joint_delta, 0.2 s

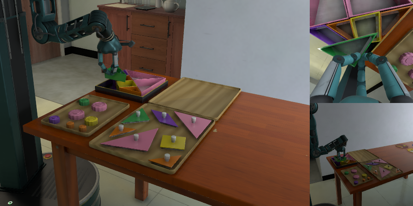R joints 16 -7 119 47 -107 106, 343 16 92, 2 8 -100, -26 -96 -8, 0, tips 0 -10 152, 6 3 151, -6 3 151. Torso joints 707. Base. Camera 697 -1259 530, -11 91 -40, 99 14 4

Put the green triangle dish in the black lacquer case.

R497505492500504500520t500522486i475486480m525485479 B478501461
